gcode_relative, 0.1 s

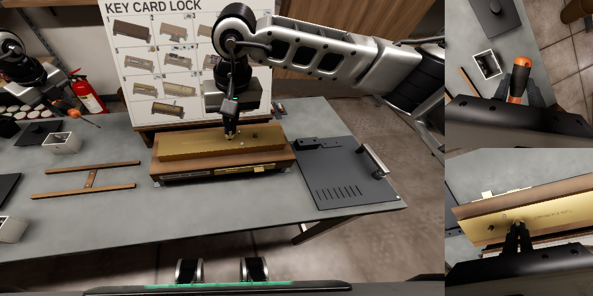R 413 -27 158, 0 0 -100, -11 99 0, 7. L 542 467 122, 23 16 -96, 85 -51 12, 33. Base. Head -1 53. Camera 114 -1 470, 60 -1 -80, -2 -100 0

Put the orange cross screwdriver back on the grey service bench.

T1 G91 G1 X0.0 Y0.0 Z0.0 A0.0 B0.0 C0.0 S0.4
T2 G91 G1 X8.4 Y1.4 Z-5.6 A0.2 B-0.9 C10.9 S23.4
